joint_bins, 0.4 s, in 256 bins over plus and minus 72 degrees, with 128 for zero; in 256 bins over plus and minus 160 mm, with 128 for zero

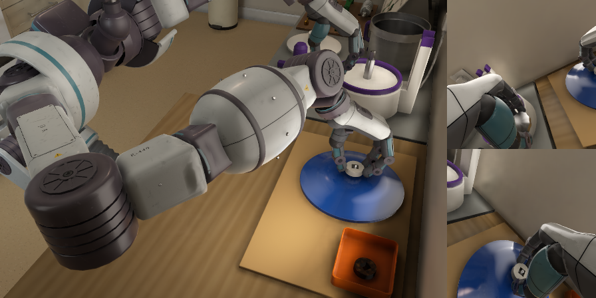R joints -37 138 87 110 72 -68 54, 780 -55 67, 1 0 -100, 95 32 1, 29, tips 21 32 153, 30 83 154, 5 81 154. L joints 151 56 -87 126 76 -93 78, 669 188 155, 0 0 -100, -98 -18 0, 39, tips 22 -27 153, 29 -86 155, 6 -87 154. Torso joints 228. Base. Camera 786 -791 676, -29 71 -64, 93 38 -1

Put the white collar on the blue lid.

129 129 128 129 124 123 139 31 128 128 128 128 128 128 128 128 128 128 128 128 128 128 128 128 51 128 128 128 128 128 128 128 128 128 127 128 128 128
